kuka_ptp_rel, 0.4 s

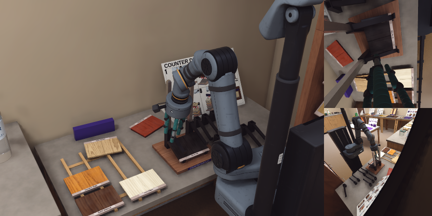R joints -69 71 14 121 -9 37 50, 480 140 132, 24 0 -97, -85 -47 -21, 44. Torso joints 667. Base. Camera -569 798 1037, 73 -43 -53, -51 -86 0

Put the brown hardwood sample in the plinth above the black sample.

PTP_REL {A1 -3.00, A2 -9.11, A3 2.29, A4 -10.02, A5 -4.10, A6 16.52, A7 18.87}
GRIP(84.4)
